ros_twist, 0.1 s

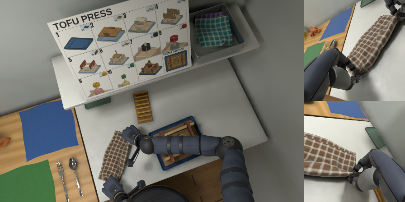R 534 -47 27, 0 0 -100, 86 52 0, 0, tips 16 39 123, 16 54 125, 7 44 66, -10 42 59, -21 41 53. L 372 81 25, 6 -2 -100, -89 -45 -5, 0, tips 15 -39 123, 16 -54 124, 7 -44 66, -10 -42 58, -21 -41 53. Base. Camera 350 -78 1180, 27 -12 -96, -38 -92 1

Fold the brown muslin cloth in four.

right_twist: {linear: {x: -0.005, y: -0.002, z: -0.008}, angular: {x: 0.00, y: 0.00, z: 0.00}}
right_gripper: {position: 0.000}
right_thumb: {thumb_x: 0.000, thumb_y: 0.000, thumb_z: 0.000}
right_index: {index_x: 0.000, index_y: 0.000, index_z: 0.000}
right_middle: {middle_x: 0.000, middle_y: 0.000, middle_z: 0.000}
right_ring: {ring_x: 0.000, ring_y: 0.000, ring_z: 0.000}
right_little: {little_x: 0.000, little_y: 0.000, little_z: 0.000}
left_twist: {linear: {x: -0.004, y: -0.004, z: -0.009}, angular: {x: 0.04, y: -0.02, z: 0.00}}
left_gripper: {position: 0.000}
left_thumb: {thumb_x: 0.000, thumb_y: 0.000, thumb_z: 0.000}
left_index: {index_x: 0.000, index_y: 0.000, index_z: 0.000}
left_middle: {middle_x: 0.000, middle_y: 0.000, middle_z: 0.000}
left_ring: {ring_x: 0.000, ring_y: 0.000, ring_z: 0.000}
left_little: {little_x: 0.000, little_y: 0.000, little_z: 0.000}
cmd_vel: {linear: {x: 0.000, y: 0.000}, angular: {z: 0.00}}
